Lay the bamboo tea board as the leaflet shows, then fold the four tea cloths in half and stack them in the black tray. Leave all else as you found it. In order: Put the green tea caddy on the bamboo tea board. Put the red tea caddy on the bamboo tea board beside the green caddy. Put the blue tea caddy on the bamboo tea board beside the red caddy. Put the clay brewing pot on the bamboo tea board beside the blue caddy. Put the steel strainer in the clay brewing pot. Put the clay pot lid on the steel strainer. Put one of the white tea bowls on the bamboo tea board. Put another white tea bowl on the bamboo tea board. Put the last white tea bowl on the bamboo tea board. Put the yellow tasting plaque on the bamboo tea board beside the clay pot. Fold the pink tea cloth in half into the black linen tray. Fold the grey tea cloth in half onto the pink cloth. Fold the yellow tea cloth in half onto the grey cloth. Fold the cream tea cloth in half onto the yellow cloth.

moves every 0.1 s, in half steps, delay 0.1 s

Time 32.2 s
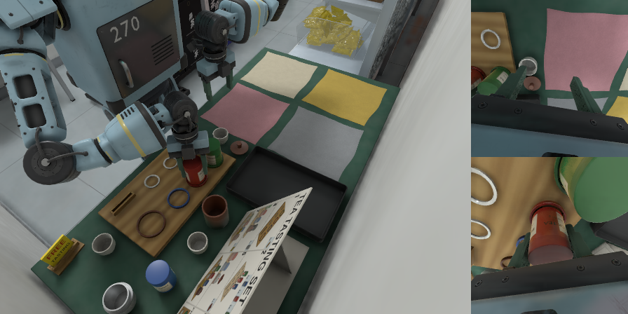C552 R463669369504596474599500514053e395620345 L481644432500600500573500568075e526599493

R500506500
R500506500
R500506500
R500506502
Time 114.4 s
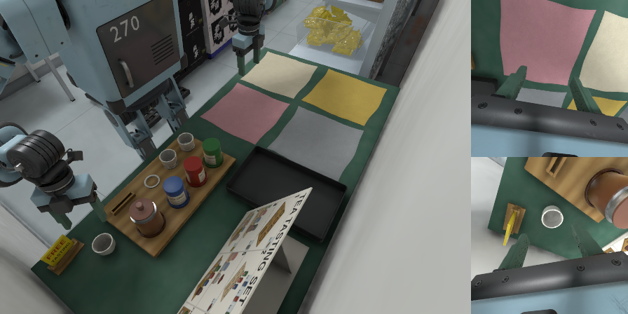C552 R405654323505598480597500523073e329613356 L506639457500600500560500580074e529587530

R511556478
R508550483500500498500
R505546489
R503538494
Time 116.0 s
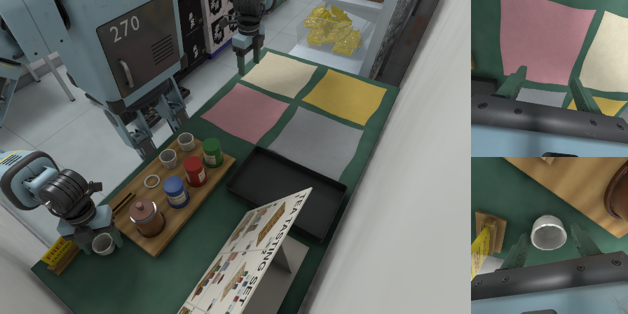C552 R408676317505598479597500522065e334620359 L506639457500600500560500580074e529587530

R500500500500500500496
hold
R500500500500500500496
hold
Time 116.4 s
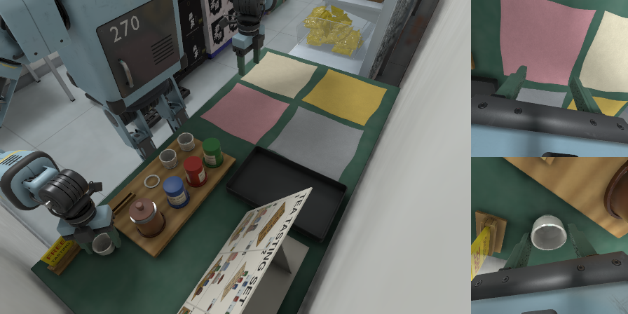C552 R408676317505598479597500522057e334620359 L506639457500600500560500580074e529587530

R500500500500500500496
hold
R500500500500500500496
hold
R500500500500500500496
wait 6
R500502500
hold
hold
R500492500
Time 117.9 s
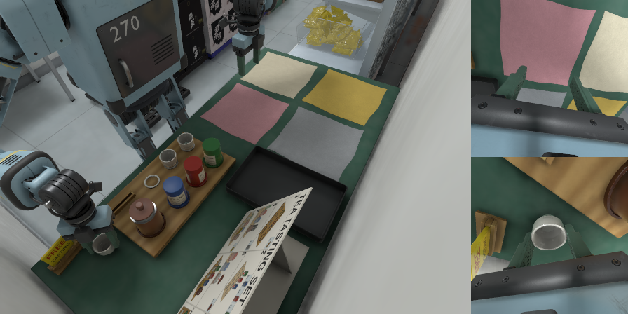C552 R408676317505598479597500522052e334620359 L506639457500600500560500580074e529587530

R500482500
R500468502
R499460508500498500500
R499456520500494500500
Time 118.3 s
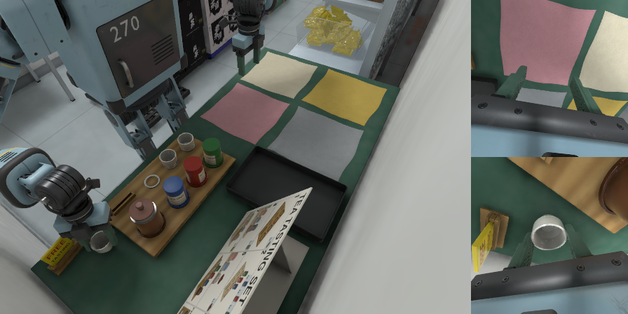C552 R408672317505598479597500522052e333619358 L506639457500600500560500580074e529587530

R500458532500492502500
R502466550502488502500
R504474564502486500500
R507484572500484500500
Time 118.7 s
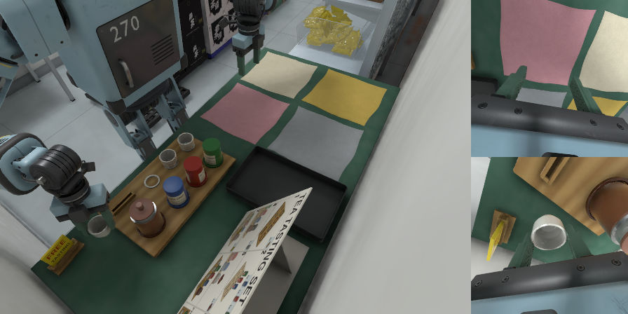C552 R408663326506598480596500530052e331616357 L506639457500600500560500580074e529587530

R513490575500482500500
R523494574502484500500
R531496573502486500500
R539498570500486500500
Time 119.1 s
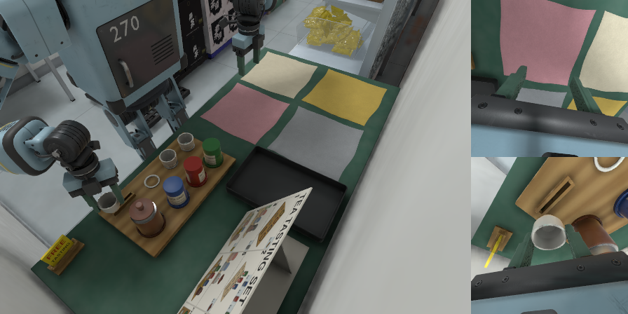C552 R412661342509598481591500541052e330617359 L506639457500600500560500580074e529587530

R545500567500486500500
R547502567500486500500
R546504565500488500500
R541508557502490500500
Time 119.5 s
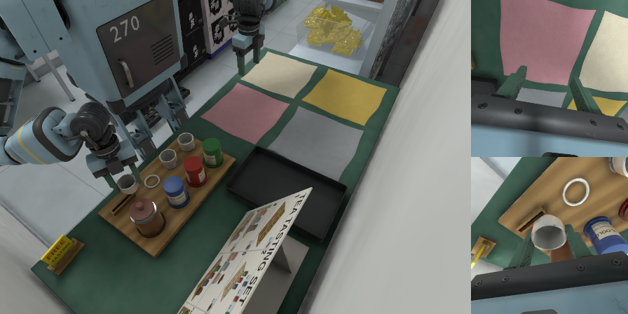C552 R421662356510598482587500550052e339625360 L506639457500600500560500580074e529587530

R536512548502492500500
R529514535500494500500
R521514526
R512512515
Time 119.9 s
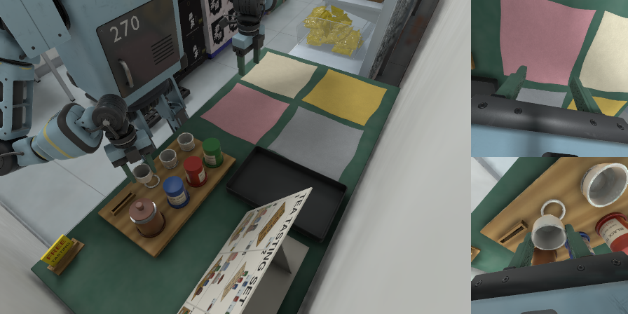C552 R428664365511598483584500554052e349632363 L506639457500600500560500580074e529587530

R507510507
hold
hold
hold
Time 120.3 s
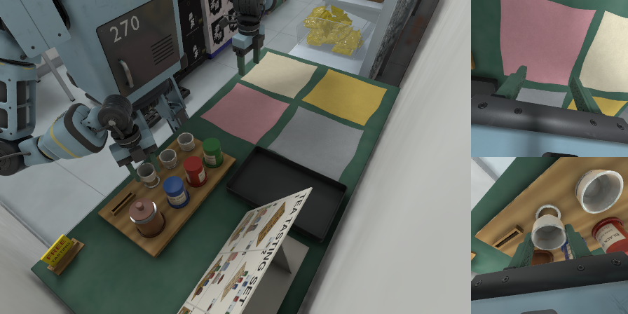C552 R429666367511598483584500554052e350634364 L506639457500600500560500580074e529587530

R500502500
R499506504
R499508506
R499508506
R498508502
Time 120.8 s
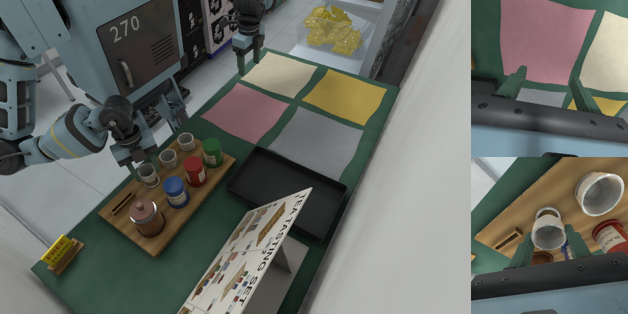C552 R429667368511598483584500554052e350634365 L506639457500600500560500580074e529587530

R500508500
R500508500
R500508500
R500508500
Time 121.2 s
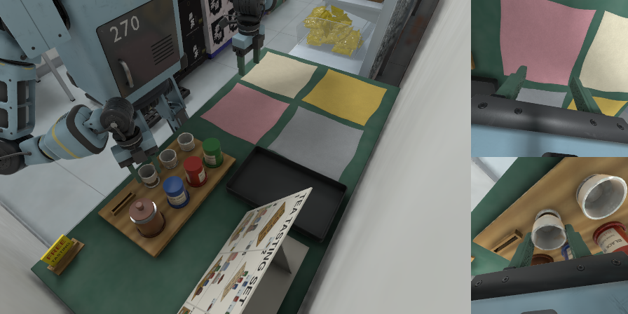C552 R429669368511598483584500554052e349634365 L506639457500600500560500580074e529587530

R500508500
R500508500
R500506500
R500504502
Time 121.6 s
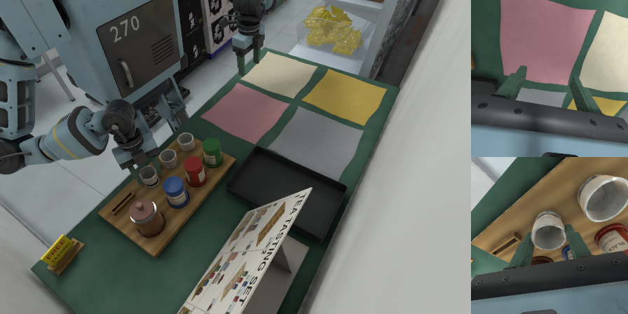C552 R429671368511598483584500554052e349634366 L506639457500600500560500580074e529587530

R500504502
R500506500
R500508500
R498498500
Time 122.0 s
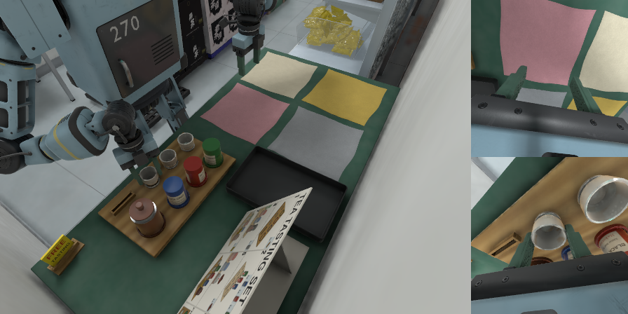C552 R429672368511598483584500554052e349634366 L506639457500600500560500580074e529587530

hold
hold
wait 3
R500498502
hold
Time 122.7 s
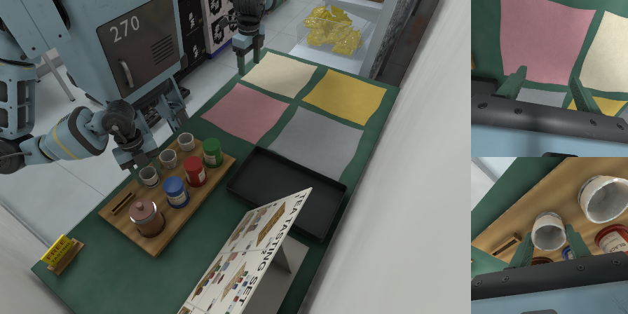C552 R429671368511598483584500554052e349634366 L506639457500600500560500580074e529587530

R500498504
hold
R500502502
R500504500
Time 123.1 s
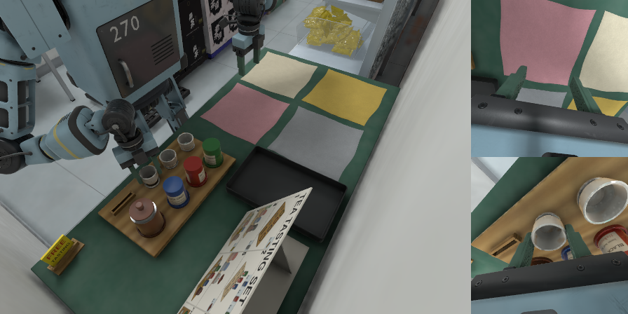C552 R429671369511598483584500554052e349634366 L506639457500600500560500580074e529587530

R500506500
R500498500
hold
hold
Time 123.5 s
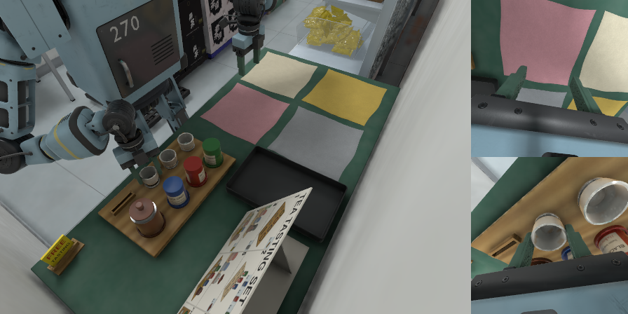C552 R429671369511598483584500554052e349634366 L506639457500600500560500580074e529587530

hold
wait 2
R500500502
R499500504
hold
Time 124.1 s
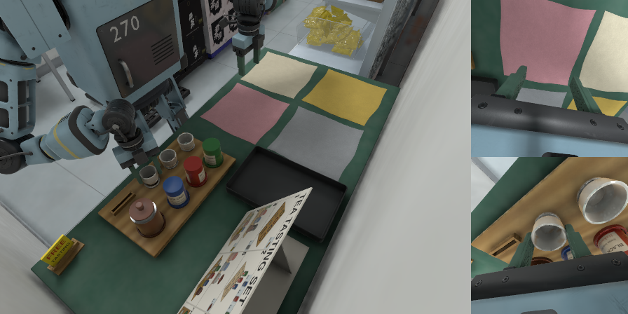C552 R429671369511598483584500554052e349634366 L506639457500600500560500580074e529587530

R498500502
hold
R498502500
R498506500
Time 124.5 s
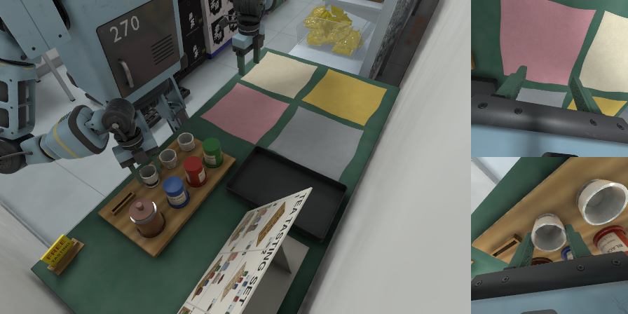C552 R429671369511598483584500554052e349634367 L506639457500600500560500580074e529587530

hold
R500506500
R500506500
R500500500
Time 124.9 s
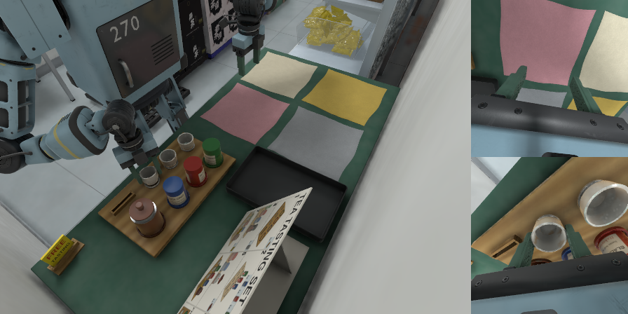C552 R429672369511598483584500554052e348634367 L506639457500600500560500580074e529587530

hold
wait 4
R500498500
R500496500
R500494500
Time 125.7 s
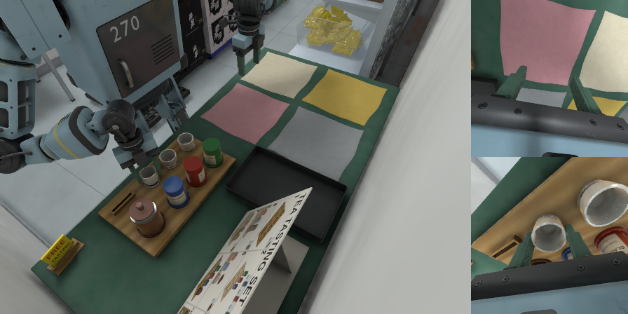C552 R429672369511598483584500554052e348634367 L506639457500600500560500580074e529587530

R500496500504498501500
R502496500507498505500
R502498500509500505500
R500498500509500505500
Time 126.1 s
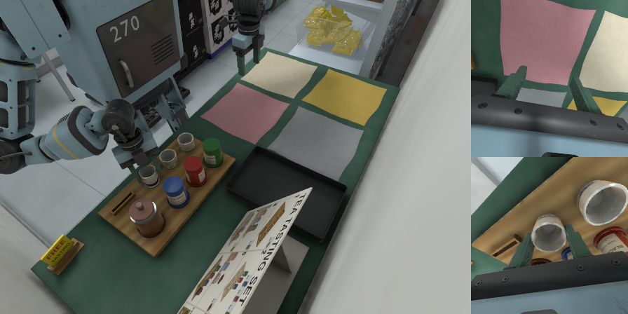C552 R429671369510598485583500555052e350634366 L506639457500600500560500580074e529587530

R500500500509500505500
R500500500507500505500
R500500500504500503500
R500500500502500502500
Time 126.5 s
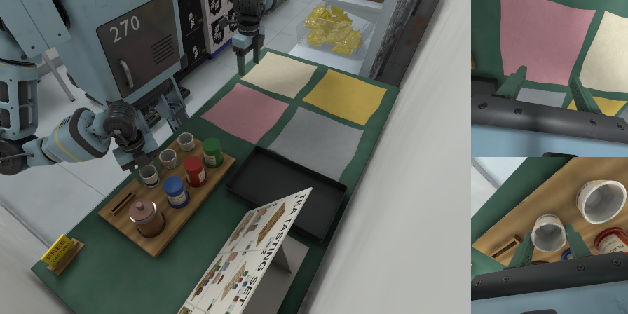C552 R429671369506599491584500555052e352635366 L506639457500600500560500580074e529587530

hold
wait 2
R500502500
R500506500
R500506500
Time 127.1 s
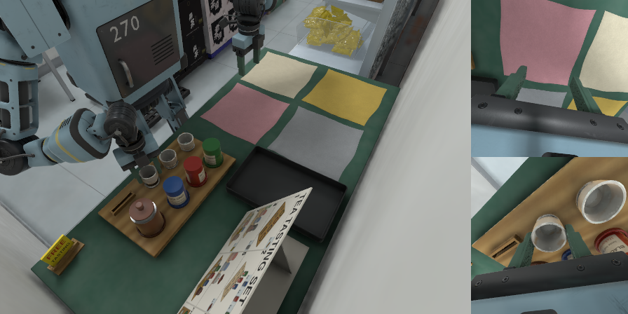C552 R429671369505600492584500555052e352635366 L506639457500600500560500580074e529587530

R500506500
R500506500
R500506500
R500504500
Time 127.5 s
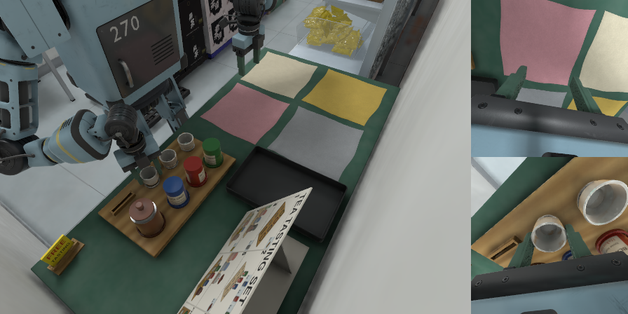C552 R429672369505600492584500555052e352635366 L506639457500600500560500580074e529587530

R500500500
hold
hold
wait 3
R500498502500500500514
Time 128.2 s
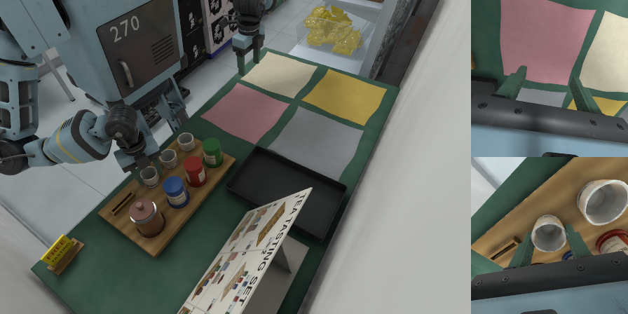C552 R429672369505600492584500555052e352635366 L506639457500600500560500580074e529587530

hold
R500500500
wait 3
R500498500
R498490500
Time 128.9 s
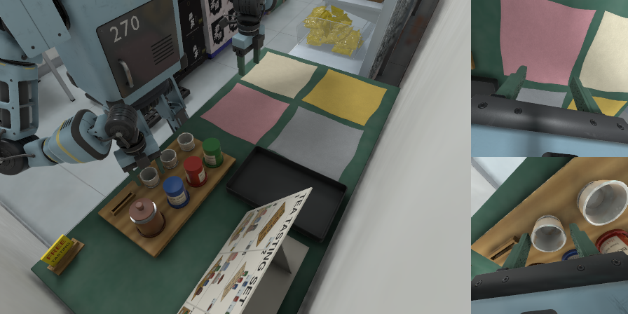C552 R429672369505600492584500555066e352635366 L506639457500600500560500580074e529587530

R500480500
R500470500e509488475
R500462500e511478460
R500460500e513474458
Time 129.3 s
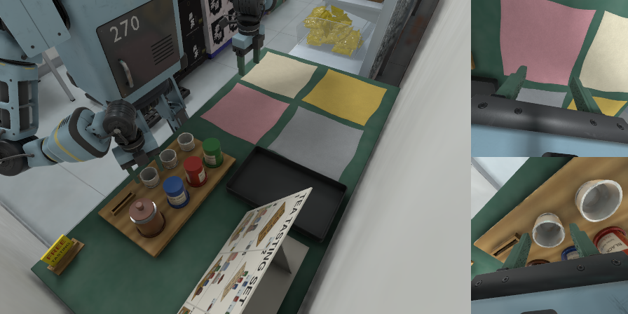C552 R429668369505600492584500555066e353634364 L506639457500600500560500580074e529587530

R502464500e512476464
R500474500e509480473
R498482500e506488481
Re503494492
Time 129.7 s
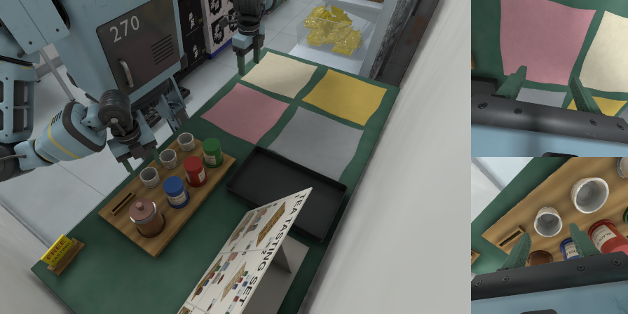C552 R429661369505600492584500555066e355629356 L506639457500600500560500580074e529587530

hold
hold
hold
R495500495500504500500e495492493
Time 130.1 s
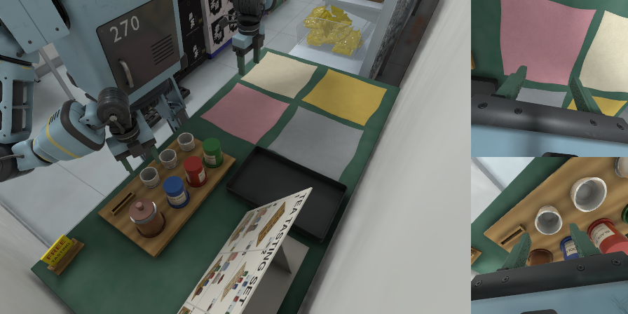C552 R429659369505600492584500555066e355628355 L506639457500600500560500580074e529587530

R491498489498508500496e488482483
R481496478498512498500e477468477
R474494471496518499496e466456470
R463494462496524499496e457438463
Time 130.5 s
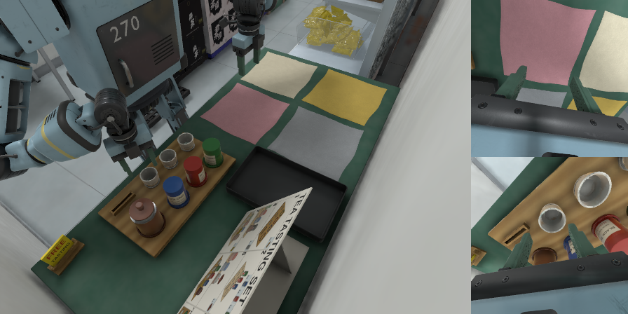C552 R427659366505599491587500550062e352625352 L506639457500600500560500580074e529587530

R458492455494530499496e449432466
R453494449494532499496
R453492449494532499496
R451492450494532499496
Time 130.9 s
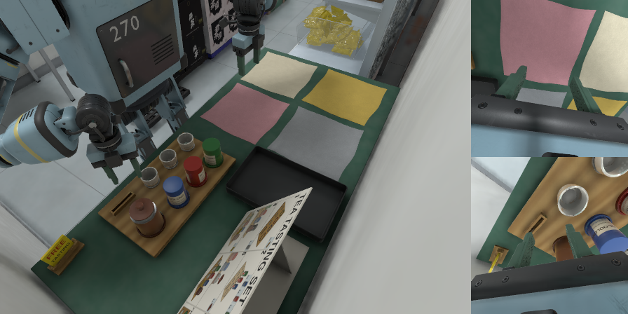C552 R418657357504599485595501531054e342611345 L506639457500600500560500580074e529587530

R451492446494532499496
R449494444494532499496
R449496446494530499496
R458498453496526500496e479402478
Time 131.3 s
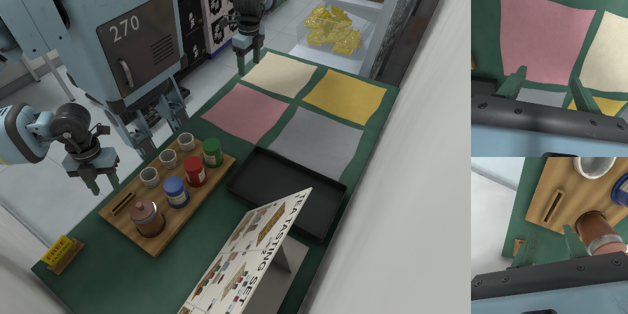C552 R407656346501598480600501508046e331596343 L506639457500600500560500580074e529587530

R467500462498520500496e504386467
R474500467498516500496e535356457
R471500463498516500497e556346461
R459498449498524500500e546366480
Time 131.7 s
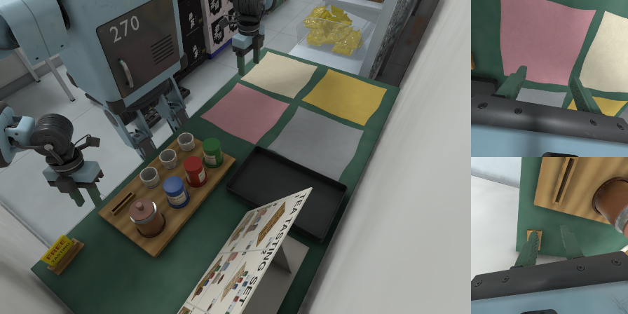C552 R400656337498598478600500491038e332570336 L506639457500600500560500580074e529587530

R448498440498528500500
R444500438498528502500
R451498444496526502500
R460500455496522500500
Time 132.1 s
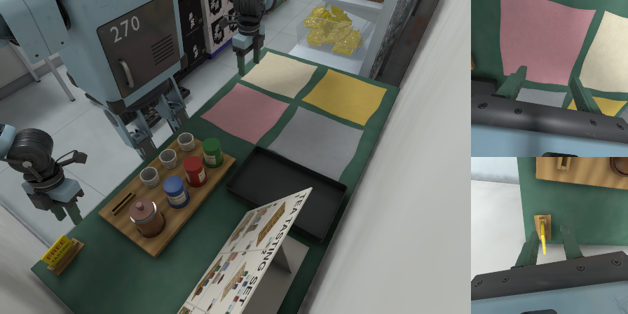C552 R390655325493597477596500473037e339548335 L506639457500600500560500580074e529587530

R471500463498518500500
R481500474500512500500
R486500486500506500500
hold
